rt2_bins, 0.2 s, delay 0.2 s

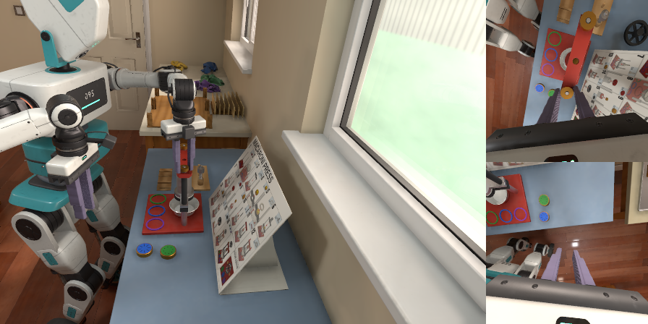R 340 -350 268, 0 0 -100, 8 -100 0, 29. L 497 -64 258, 0 0 -100, 73 69 0, 33. Base. Camera 798 -891 786, -11 86 -49, 98 18 9

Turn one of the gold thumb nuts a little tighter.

0 128 128 128 128 128 128 198 128 128 132 128 128 128 170 128 128 128
